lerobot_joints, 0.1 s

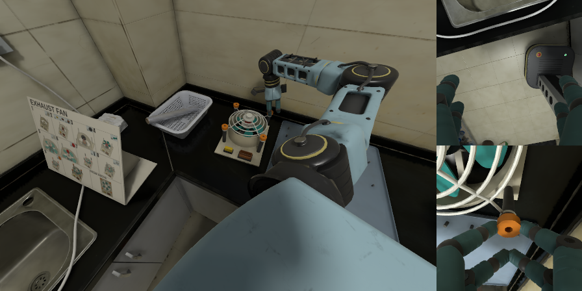R joints 52 98 -64 81 83 -94 47, 283 -655 120, -29 -15 -94, 46 -89 0, 19, tips 19 -18 131, 19 17 130, -19 5 126, -19 -5 126. L joints 91 114 -54 135 -62 115 -62, 231 392 295, 0 0 -100, 0 -100 0, 112, tips 19 66 131, 19 -66 131, -19 -66 131, -19 66 131. Torso joints 636. Base. Head -48 51. Camera 102 -56 565, 42 -46 -78, -74 -67 0
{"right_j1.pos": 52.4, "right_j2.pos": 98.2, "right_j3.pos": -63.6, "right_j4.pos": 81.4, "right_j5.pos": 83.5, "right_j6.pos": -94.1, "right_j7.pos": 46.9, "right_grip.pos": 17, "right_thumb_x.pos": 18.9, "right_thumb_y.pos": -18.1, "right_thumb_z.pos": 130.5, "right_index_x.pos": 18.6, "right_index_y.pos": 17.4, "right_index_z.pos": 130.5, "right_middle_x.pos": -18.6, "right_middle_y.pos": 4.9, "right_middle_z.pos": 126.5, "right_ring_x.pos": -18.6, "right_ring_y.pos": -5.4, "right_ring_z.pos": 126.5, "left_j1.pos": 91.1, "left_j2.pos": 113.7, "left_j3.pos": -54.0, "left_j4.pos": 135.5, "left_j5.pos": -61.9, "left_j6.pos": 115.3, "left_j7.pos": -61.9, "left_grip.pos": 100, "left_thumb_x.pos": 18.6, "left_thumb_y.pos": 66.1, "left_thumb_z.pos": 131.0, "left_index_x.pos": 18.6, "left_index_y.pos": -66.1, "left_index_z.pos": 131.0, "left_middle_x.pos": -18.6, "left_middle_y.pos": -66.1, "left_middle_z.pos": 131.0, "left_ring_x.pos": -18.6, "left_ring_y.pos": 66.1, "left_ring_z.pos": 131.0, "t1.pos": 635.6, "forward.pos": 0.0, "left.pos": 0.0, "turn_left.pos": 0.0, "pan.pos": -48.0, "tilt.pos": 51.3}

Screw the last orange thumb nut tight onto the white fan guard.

{"right_j1.pos": 52.8, "right_j2.pos": 94.8, "right_j3.pos": -62.2, "right_j4.pos": 73.9, "right_j5.pos": 87.1, "right_j6.pos": -99.3, "right_j7.pos": 64.3, "right_grip.pos": 4, "right_thumb_x.pos": 18.8, "right_thumb_y.pos": 3.0, "right_thumb_z.pos": 121.6, "right_index_x.pos": 18.6, "right_index_y.pos": -14.6, "right_index_z.pos": 112.5, "right_middle_x.pos": -18.6, "right_middle_y.pos": -12.1, "right_middle_z.pos": 115.5, "right_ring_x.pos": -18.6, "right_ring_y.pos": 12.6, "right_ring_z.pos": 115.5, "left_j1.pos": 91.1, "left_j2.pos": 113.7, "left_j3.pos": -53.9, "left_j4.pos": 135.5, "left_j5.pos": -61.9, "left_j6.pos": 115.4, "left_j7.pos": -61.8, "left_grip.pos": 100, "left_thumb_x.pos": 18.6, "left_thumb_y.pos": 66.1, "left_thumb_z.pos": 131.0, "left_index_x.pos": 18.6, "left_index_y.pos": -66.1, "left_index_z.pos": 131.0, "left_middle_x.pos": -18.6, "left_middle_y.pos": -66.1, "left_middle_z.pos": 131.0, "left_ring_x.pos": -18.6, "left_ring_y.pos": 66.1, "left_ring_z.pos": 131.0, "t1.pos": 635.6, "forward.pos": 0.0, "left.pos": 0.0, "turn_left.pos": 0.0, "pan.pos": -48.0, "tilt.pos": 51.3}
